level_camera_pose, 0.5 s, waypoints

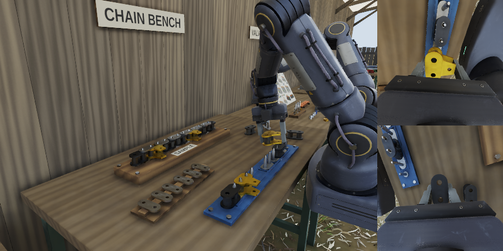R 335 300 1092, -16 93 -32, -66 14 74, 36. L 294 298 821, 16 98 -12, 83 -20 -52, 64. Base. Camera 397, -1 28 96, 100 2 0
R584575523484593468434514574036 L573575455516598488583480448064 B500500500

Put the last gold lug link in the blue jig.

R594575487492591459423521561026 L574577450516598487577479440054
